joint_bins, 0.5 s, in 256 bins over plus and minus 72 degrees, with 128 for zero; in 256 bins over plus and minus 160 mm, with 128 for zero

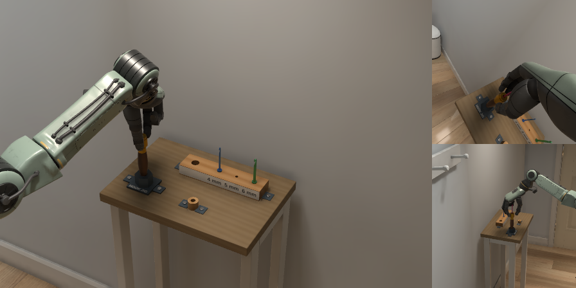R joints 23 21 91 24 -83 -41, 659 -139 138, 0 -1 -100, 94 35 0, 30, tips 19 31 148, 31 81 150, 8 80 150, -14 48 79. Torso joints 712. Camera -495 -789 1044, 76 31 -58, 38 -92 1

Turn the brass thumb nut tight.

132 152 89 149 100 57 67 128 128 128 128 128 128 128 128 128 128 128 128 128
